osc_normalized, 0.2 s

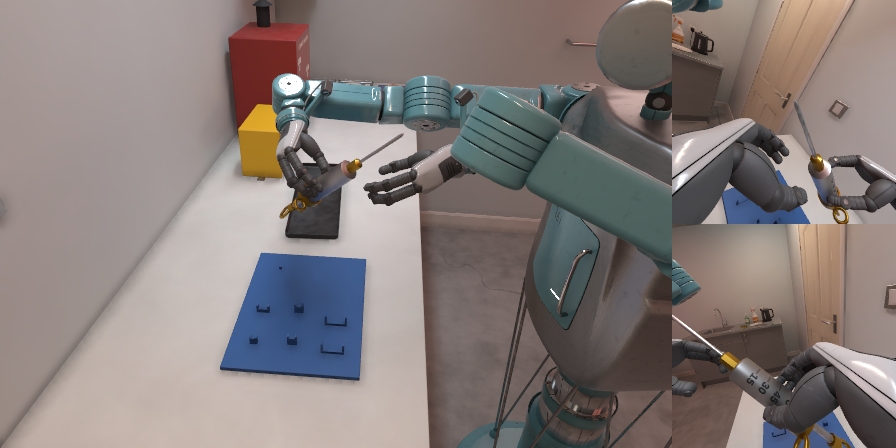R 565 -69 304, -64 45 -62, 51 86 9, 29, tips 16 22 124, 22 66 125, 4 67 125. L 462 -27 338, 84 -36 -40, -35 -93 10, 49, tips 15 -15 125, 21 -80 125, 4 -78 125. Base. Camera 501 717 728, 4 -84 -54, -100 -5 1

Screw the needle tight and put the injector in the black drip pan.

[0.004, -0.029, -0.013, -0.015, -0.010, -0.015, 0.70, 0.000, 0.000, 0.000, 0.000, 0.000, 0.000, 0.000, 0.000, 0.000, 0.020, 0.043, 0.095, -0.170, -0.022, 0.056, -0.05, 0.000, 0.000, 0.000, 0.000, 0.006, 0.000, 0.000, 0.000, 0.000, 0.000, 0.000, 0.000]
